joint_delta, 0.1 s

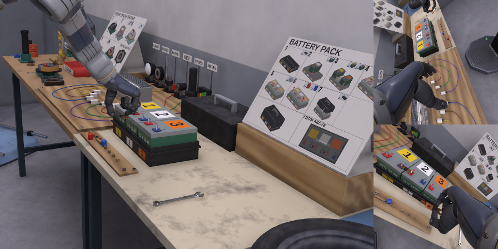R joints 76 82 -134 120 11 -44 87, 382 -255 141, 1 4 -100, 100 0 1, 5, tips 18 32 107, 18 60 108, 7 44 63, -10 42 56, -22 42 51. L joints 68 68 -80 99 85 -88 -47, 420 270 251, -7 25 -97, -25 93 26, 85, tips 15 3 124, 21 -97 125, 4 -97 125, -12 -98 122, -27 -94 107. Torso joints 684. Base. Camera -91 -1344 534, 50 80 -32, 86 -51 6

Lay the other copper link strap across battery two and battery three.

R453486541463545495504495t501508496i501494497m500500501r500500501l500500500 L501500500501500500500501t500500499i500500500m500500500r500500500l499497499 B500500500
